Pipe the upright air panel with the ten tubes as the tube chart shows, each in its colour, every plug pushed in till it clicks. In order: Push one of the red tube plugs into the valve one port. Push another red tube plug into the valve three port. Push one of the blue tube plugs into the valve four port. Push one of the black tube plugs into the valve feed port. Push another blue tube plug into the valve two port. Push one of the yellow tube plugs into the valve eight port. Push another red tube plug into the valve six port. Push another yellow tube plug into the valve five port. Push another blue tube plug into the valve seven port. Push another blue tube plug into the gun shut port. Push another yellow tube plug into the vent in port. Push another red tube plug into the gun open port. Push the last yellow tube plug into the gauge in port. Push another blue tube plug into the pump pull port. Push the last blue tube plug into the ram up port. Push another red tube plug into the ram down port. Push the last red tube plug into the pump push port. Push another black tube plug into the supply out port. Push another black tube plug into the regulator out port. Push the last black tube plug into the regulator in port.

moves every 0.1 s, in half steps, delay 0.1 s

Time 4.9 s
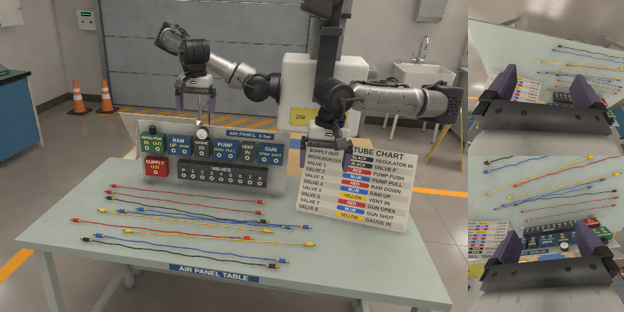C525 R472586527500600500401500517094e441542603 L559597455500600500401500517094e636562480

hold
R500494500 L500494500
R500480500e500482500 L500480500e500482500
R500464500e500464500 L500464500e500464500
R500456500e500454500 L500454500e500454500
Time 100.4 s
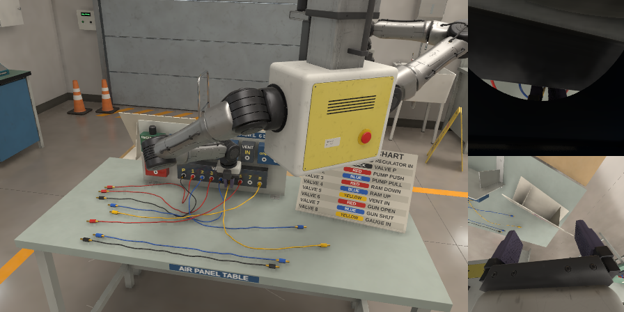C525 R624575611500600500590500543094e693530567 L499686583504598520599499483013e442620518

L499494512502500502513
L500494510
hold
hold
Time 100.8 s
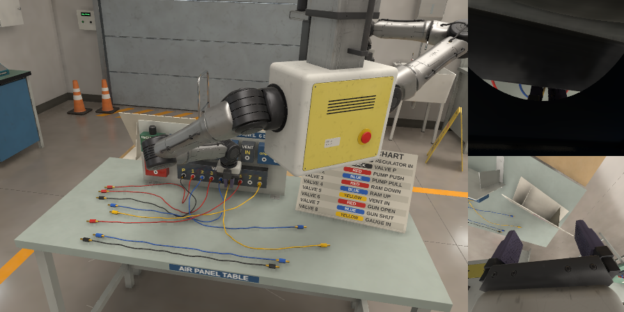C525 R624575611500600500591500543094e693530567 L499686583503598519599500483013e442620518

hold
hold
L501494506500502500500
L500490492498508500500
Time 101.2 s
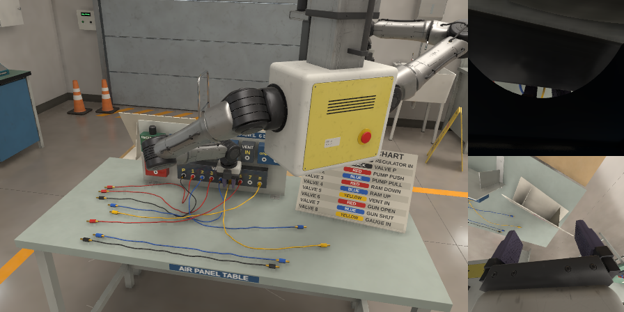C525 R624575611500600500591500543094e693530567 L499686583503598521599500483026e442620518

L497484475498516502500
L499482449496526501500
L505482431496534501500e471476475
L516478428496536501500
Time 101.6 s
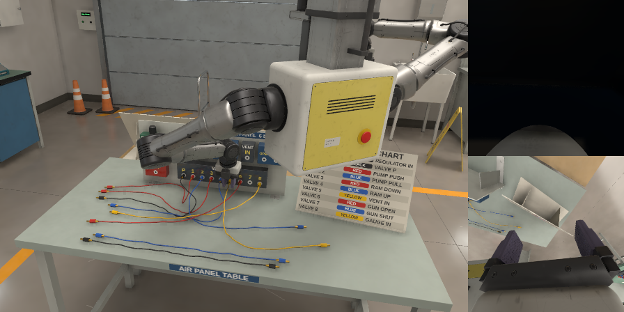C525 R624575611500600500591500543094e693530567 L500682576506598519595500469026e438618515

L524476428496536501500
L531482425498536502500
L534488423498538502500
L537496424495538503500
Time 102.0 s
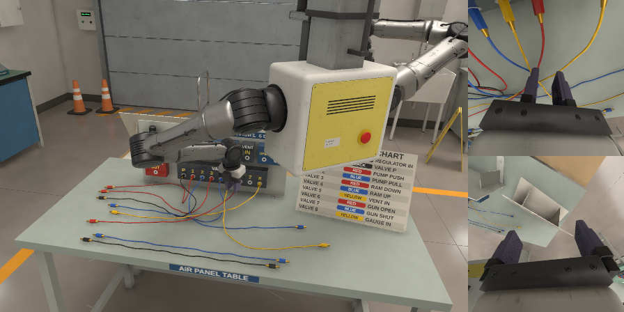C525 R624575611500600500591500543094e693530567 L505678559509598515583501444026e434615510

L539504425495536503500
L541510425498536502500e507510497
L541512425498538502500
L541514425497538503500
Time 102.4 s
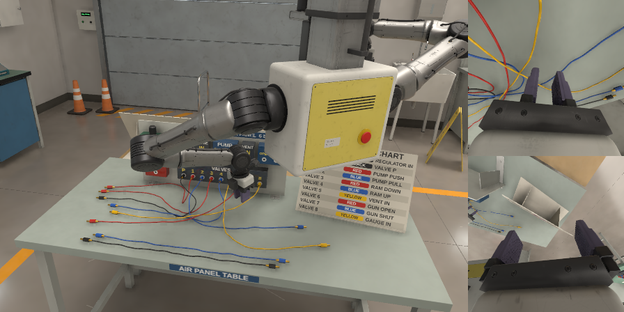C525 R624575611500600500591500543094e693530567 L513679543511599510564501423026e434616508

L541516425497536503500
L542518423498536502500
L539518425498536502500
L540516423497536503500e527532508
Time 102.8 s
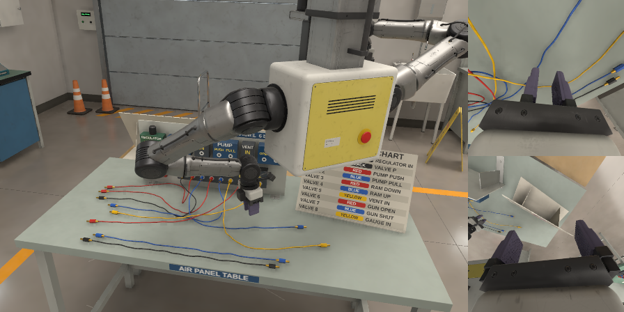C525 R624575611500600500591500543094e693530567 L522683526511599505540501408026e438622508

L540516421499536504500e532534511
L543514419499538504500
L541512417499538504500
L541510417500536502500
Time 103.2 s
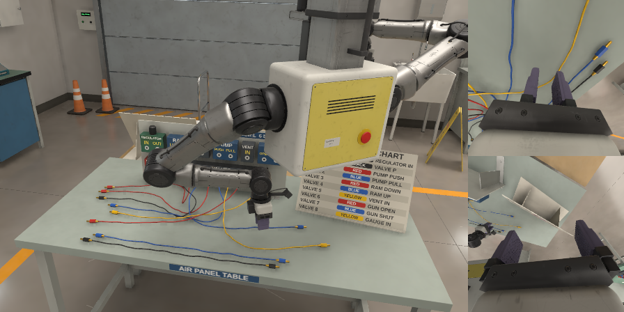C525 R624575611500600500591500543094e693530567 L531686509509600502513501401026e444629509

L539508418500534502500
L532506429499530504500e542546477
L528504441499524504500e536540469
L521504453498518502500e528530477
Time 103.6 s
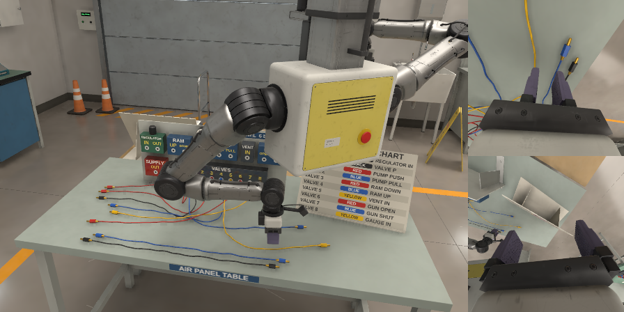C525 R624575611500600500591500543094e693530567 L539687493507600500489501401026e454639507

L515502471500512500500e517520479
L507500485500506500500e508512483
Le502504490
hold
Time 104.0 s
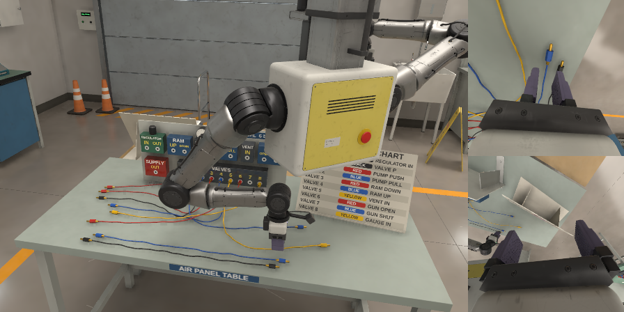C525 R624575611500600500591500543094e693530567 L542688487507600499481500402026e458644502

hold
L498512500500500500497
L497526497500498500500e491500475
L495542495e489504457
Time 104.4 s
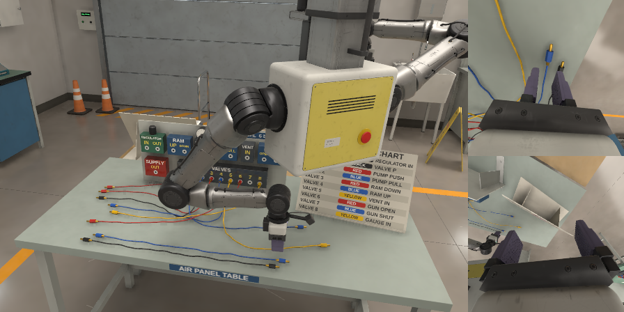C525 R624575611500600500591500543094e693530567 L541689487507600499481500402026e458644501

L495550495e491504465
L497546497
L500536502
L502528500
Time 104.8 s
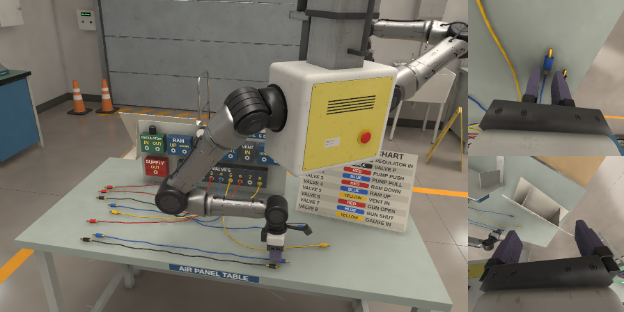C525 R624575611500600500591500543094e693530567 L540699486506600499482500402023e456645495

L500520500
L500512500
L500506500
hold
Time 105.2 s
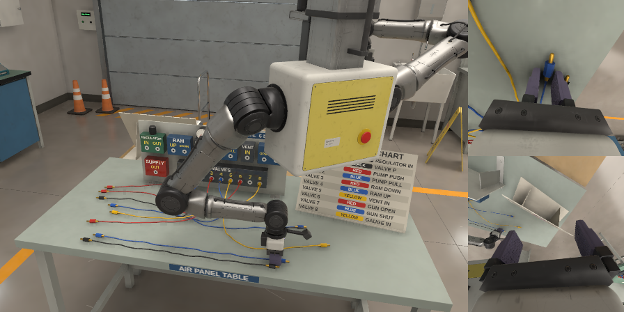C525 R624575611500600500591500543094e693530567 L541703486506600499482500402023e457645494

L500506500500498500477
hold
hold
hold
hold
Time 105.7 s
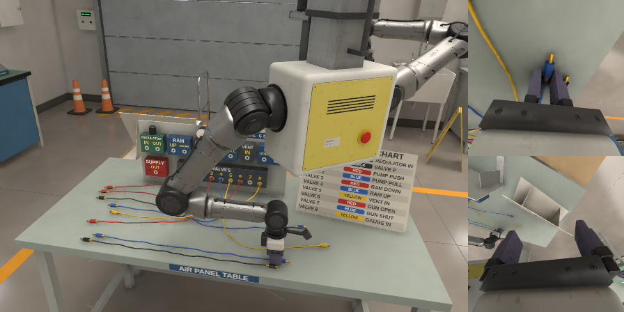C525 R624575611500600500591500543094e693530567 L540703486506600499483500401014e457646494

hold
hold
hold
L499488504500494500500
L498470508500486500500
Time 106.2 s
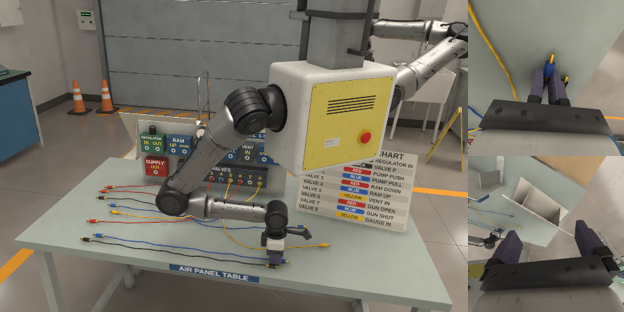C525 R624575611500600500591500543094e693530567 L540703486506600499483500401013e457646494

L492454519500476500500
L486450534500470500500
L482458553500466500500e482484506
L479470567500464500500e480482514
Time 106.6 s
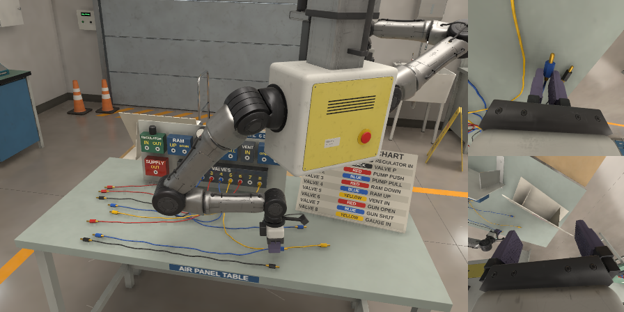C525 R624575611500600500591500543094e693530567 L538692493506600500506500400013e453643493

L477478575500464500500e480480514
L475484574500464500500e483482513
L475486574502464500500e485484513
L475488574502464500500
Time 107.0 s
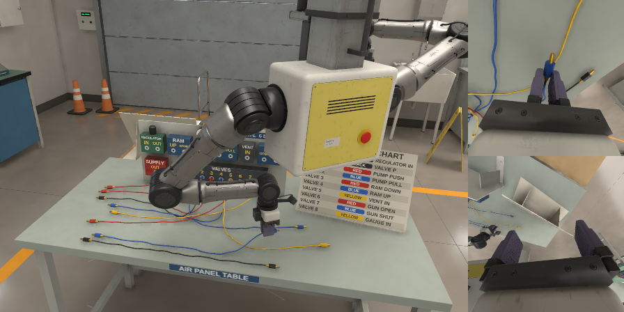C525 R624575611500600500591500543094e693530567 L533688507506600501530500404013e450640495

L475488574500464500500
L477488575500464500500
L478488573500464500500
L478488573500464500500
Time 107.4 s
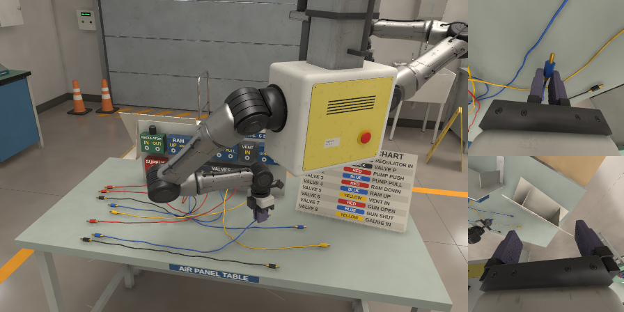C525 R624575611500600500591500543094e693530567 L528686524505600503554500416013e448637498

L477490575502464500500
L479492577502464500500
L479492575500464500500e504492528
L479494575500464500500
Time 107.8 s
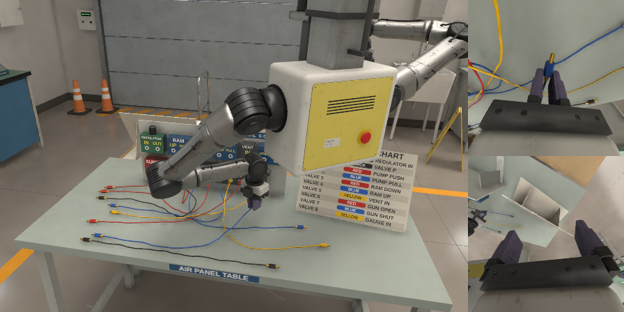C525 R624575611500600500591500543094e693530567 L523684540504600505575500434013e448636502

L481496578500464500500
L484500579500464500500
L488502579502464500500
L491506576502464500500
